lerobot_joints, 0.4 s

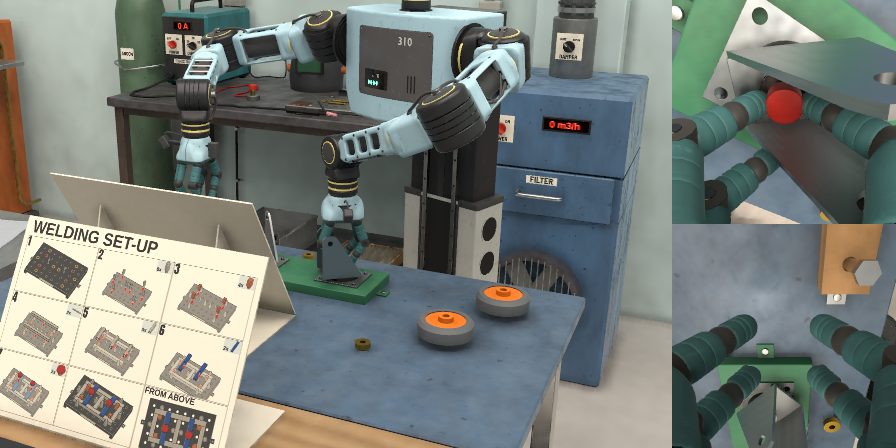R joints 60 73 -75 117 -104 82 24, 403 -300 938, 0 0 -100, -94 -35 0, 30, tips 19 -23 131, 19 23 131, -19 23 131, -19 -23 131. L joints 79 21 -114 117 -113 70 63, 294 27 859, 0 0 -100, 78 -63 0, 16, tips 19 16 130, 19 -16 131, -19 -6 130, -19 6 130. Torso joints 768. Base. Camera 1481 1164 1495, -68 -66 -33, -70 71 1
{"right_j1.pos": 60.0, "right_j2.pos": 72.7, "right_j3.pos": -74.9, "right_j4.pos": 117.4, "right_j5.pos": -104.2, "right_j6.pos": 81.9, "right_j7.pos": 24.1, "right_grip.pos": 27, "right_thumb_x.pos": 18.6, "right_thumb_y.pos": -23.3, "right_thumb_z.pos": 131.3, "right_index_x.pos": 18.6, "right_index_y.pos": 23.1, "right_index_z.pos": 130.9, "right_middle_x.pos": -18.6, "right_middle_y.pos": 23.2, "right_middle_z.pos": 131.3, "right_ring_x.pos": -18.6, "right_ring_y.pos": -23.5, "right_ring_z.pos": 131.1, "left_j1.pos": 78.7, "left_j2.pos": 20.7, "left_j3.pos": -114.4, "left_j4.pos": 116.8, "left_j5.pos": -113.5, "left_j6.pos": 70.5, "left_j7.pos": 63.5, "left_grip.pos": 14, "left_thumb_x.pos": 18.7, "left_thumb_y.pos": 16.2, "left_thumb_z.pos": 130.4, "left_index_x.pos": 18.6, "left_index_y.pos": -15.8, "left_index_z.pos": 130.6, "left_middle_x.pos": -18.6, "left_middle_y.pos": -5.5, "left_middle_z.pos": 130.1, "left_ring_x.pos": -18.6, "left_ring_y.pos": 6.0, "left_ring_z.pos": 130.0, "t1.pos": 768.5, "forward.pos": 0.0, "left.pos": 0.0, "turn_left.pos": 0.0}

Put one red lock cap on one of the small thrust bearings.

{"right_j1.pos": 60.0, "right_j2.pos": 72.7, "right_j3.pos": -74.9, "right_j4.pos": 117.3, "right_j5.pos": -104.2, "right_j6.pos": 81.9, "right_j7.pos": 24.1, "right_grip.pos": 27, "right_thumb_x.pos": 18.6, "right_thumb_y.pos": -23.5, "right_thumb_z.pos": 131.4, "right_index_x.pos": 18.6, "right_index_y.pos": 23.5, "right_index_z.pos": 131.0, "right_middle_x.pos": -18.6, "right_middle_y.pos": 23.1, "right_middle_z.pos": 131.2, "right_ring_x.pos": -18.6, "right_ring_y.pos": -23.8, "right_ring_z.pos": 131.2, "left_j1.pos": 78.5, "left_j2.pos": 20.7, "left_j3.pos": -114.6, "left_j4.pos": 116.6, "left_j5.pos": -113.7, "left_j6.pos": 70.3, "left_j7.pos": 63.5, "left_grip.pos": 22, "left_thumb_x.pos": 18.7, "left_thumb_y.pos": 21.9, "left_thumb_z.pos": 130.7, "left_index_x.pos": 18.6, "left_index_y.pos": -21.7, "left_index_z.pos": 130.7, "left_middle_x.pos": -18.6, "left_middle_y.pos": -11.3, "left_middle_z.pos": 130.4, "left_ring_x.pos": -18.6, "left_ring_y.pos": 11.8, "left_ring_z.pos": 130.4, "t1.pos": 768.5, "forward.pos": -0.1, "left.pos": 0.0, "turn_left.pos": 0.0}
